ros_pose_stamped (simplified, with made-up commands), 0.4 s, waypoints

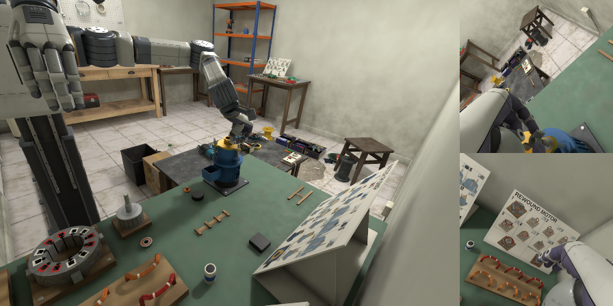R 440 115 430, 0 0 -100, 100 0 0, 96, tips 15 -12 123, 21 106 124, 4 106 125, -13 107 122, -28 104 102. L 389 569 203, -14 -2 -99, 16 -99 -1, 5, tips 17 -30 107, 18 -56 108, 6 -44 67, -10 -42 60, -22 -41 54. Base. Camera 920 115 537, -69 54 -48, 59 81 6
right_pose: {position: {x: 0.4398, y: 0.1152, z: 0.4297}, orientation: {x: -0.706, y: -0.708, z: -0.003, w: 0.000}}
right_gripper: {position: 0.0960}
right_thumb: {thumb_x: 0.0150, thumb_y: -0.0121, thumb_z: 0.1231}
right_index: {index_x: 0.0211, index_y: 0.1057, index_z: 0.1242}
right_middle: {middle_x: 0.0040, middle_y: 0.1063, middle_z: 0.1253}
right_ring: {ring_x: -0.0125, ring_y: 0.1067, ring_z: 0.1216}
right_little: {little_x: -0.0281, little_y: 0.1044, little_z: 0.1022}
left_pose: {position: {x: 0.3890, y: 0.5694, z: 0.2029}, orientation: {x: 0.994, y: 0.078, z: -0.070, w: 0.003}}
left_gripper: {position: 0.0054}
left_thumb: {thumb_x: 0.0174, thumb_y: -0.0298, thumb_z: 0.1066}
left_index: {index_x: 0.0185, index_y: -0.0563, index_z: 0.1081}
left_middle: {middle_x: 0.0064, middle_y: -0.0441, middle_z: 0.0666}
left_ring: {ring_x: -0.0097, ring_y: -0.0418, ring_z: 0.0596}
left_little: {little_x: -0.0217, little_y: -0.0409, little_z: 0.0539}
base: {forward: 0.0000, left: 0.0000, turn_left: 0.000}

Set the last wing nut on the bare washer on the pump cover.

right_pose: {position: {x: 0.4400, y: 0.1152, z: 0.4296}, orientation: {x: -0.706, y: -0.708, z: -0.003, w: 0.000}}
right_ring: {ring_x: -0.0126, ring_y: 0.1067, ring_z: 0.1216}
left_pose: {position: {x: 0.3904, y: 0.5695, z: 0.1953}, orientation: {x: 0.994, y: 0.078, z: -0.070, w: 0.003}}
left_gripper: {position: 0.0030}
left_thumb: {thumb_x: 0.0170, thumb_y: -0.0307, thumb_z: 0.1058}
left_index: {index_x: 0.0190, index_y: -0.0528, index_z: 0.1063}
left_middle: {middle_x: 0.0064, middle_y: -0.0441, middle_z: 0.0668}
left_ring: {ring_x: -0.0098, ring_y: -0.0419, ring_z: 0.0596}
left_little: {little_x: -0.0214, little_y: -0.0413, little_z: 0.0533}
base: {forward: -0.0001, left: 0.0000, turn_left: 0.000}
